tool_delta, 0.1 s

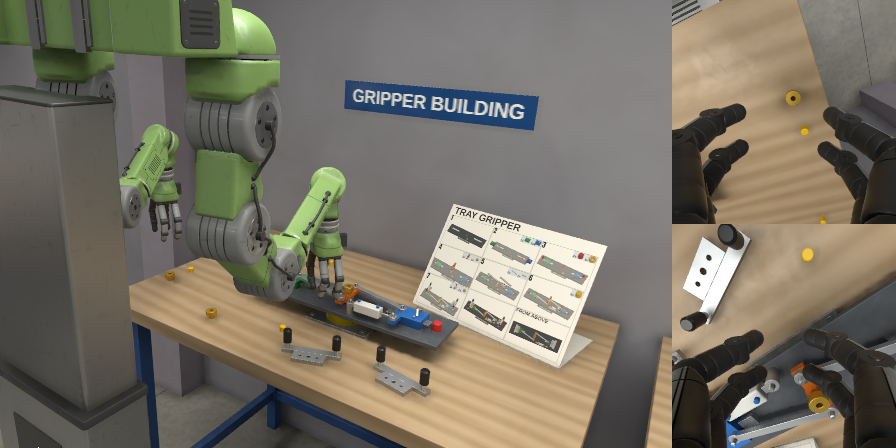R -6 564 1192, 0 100 0, -38 0 93, 33, tips 18 -25 146, 18 24 147, -18 25 147, -18 -24 147. L -458 523 1440, 0 100 0, -56 0 83, 66, tips 18 41 147, 18 -41 147, -18 -41 147, -18 41 147. Base. Camera 1534, 1 32 95, 100 -4 0

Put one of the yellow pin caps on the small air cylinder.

R526516499499501468501t500500500i500500500m500500500r500500500 L500500500500500500501t500500500i500499500m500500500r500500500 B500500500
